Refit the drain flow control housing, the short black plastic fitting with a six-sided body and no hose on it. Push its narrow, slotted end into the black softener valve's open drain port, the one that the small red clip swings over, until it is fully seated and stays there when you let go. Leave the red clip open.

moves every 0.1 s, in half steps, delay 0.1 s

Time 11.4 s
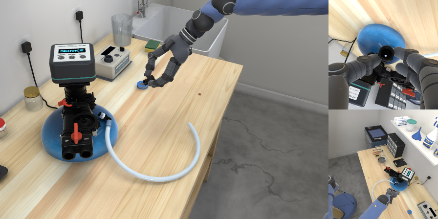C538 R500656497441580487553526419025t500484675i515527683m485535678e660581512

R467460473532470480500
R464464468532472480500
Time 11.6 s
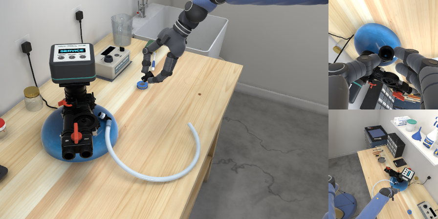C538 R497652495449585490564531430025t500484675i515527683m485535678e651573512

R461470467530476480500
R460476466526476482500
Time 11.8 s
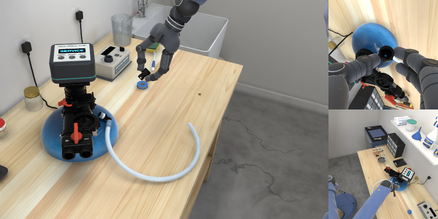C538 R494648492456590496574533442025t500484675i515527683m485535678e640565512

R459482464526478484500
R459484464524482485500
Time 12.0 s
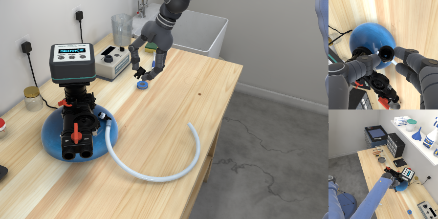C538 R491646489461592500580533449025t500484675i515527683m485535678e628559510

R462484465522484486500
R463488466521484488500
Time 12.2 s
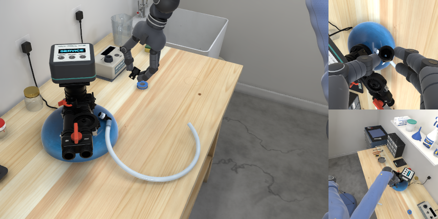C538 R485644485468594507586532461025t500484675i515527683m485535678e617555509

R466490467519486489500
R469492468517488490500
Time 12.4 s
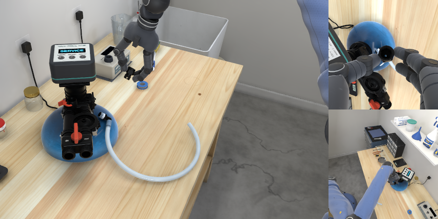C538 R481643481472595513590531470025t500484675i515527683m485535678e607552506

R470492469517490490500
R470494469515490491500e423490477
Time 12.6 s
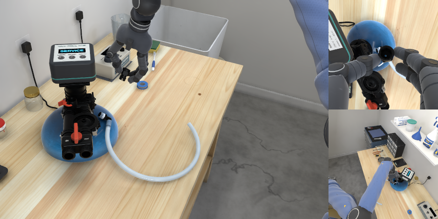C538 R477643478475595518593529476025t500484675i515527683m485535678e598549504

R471494468514490492500e427492476
R471494468514490492500e431486472
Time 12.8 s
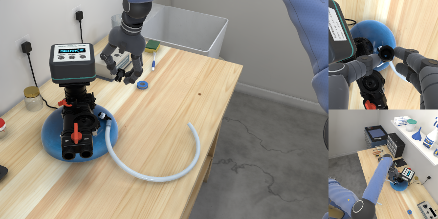C538 R473642475478595523595526481025t500484675i515527683m485535678e589547501

R471496468514490492500e432480464
R469496468512492493500e433476459
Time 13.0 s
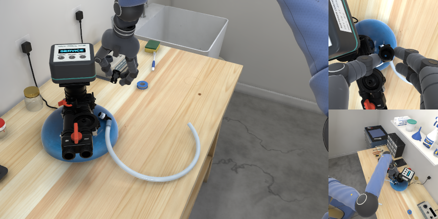C538 R470642472481594527596524486025t500484675i515527683m485535678e582545497

R469496468512492493500
R469496468512490493500e438464444
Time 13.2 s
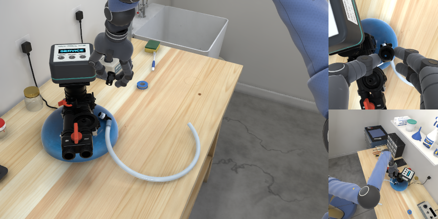C538 R467642469483594530597521490025t500484675i515527683m485535678e574541492

R469498465512490493500e439448427
R467496461512492493500e436438410
